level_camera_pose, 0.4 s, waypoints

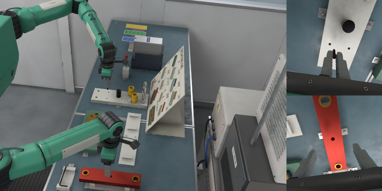R -57 935 718, 0 100 -1, -9 -1 -100, 78. L -117 988 1277, 0 100 1, -3 1 -100, 8. Base. Camera 1070, 5 63 77, 100 -7 0
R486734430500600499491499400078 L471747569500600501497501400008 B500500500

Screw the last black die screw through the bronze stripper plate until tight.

L460737531500600501537501407000
